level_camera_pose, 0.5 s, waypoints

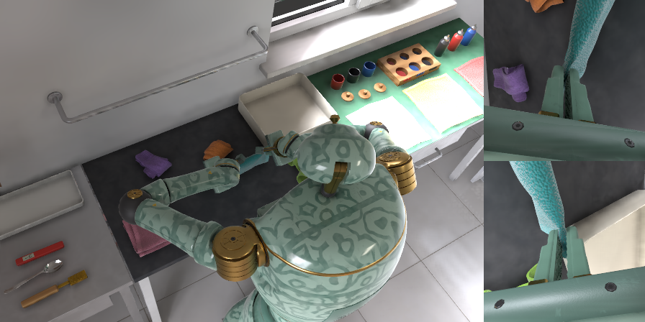R 178 1342 952, -26 84 48, -39 -55 74, 7. L -24 1343 839, -25 84 48, 40 54 -74, 5. Base. Camera 1451, 5 83 56, 100 -6 0
R545836488474584548461445574007 L494836460475584548540554426005 B500500500

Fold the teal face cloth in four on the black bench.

R550844479472581552462441571005 L499845450473581552538559429000
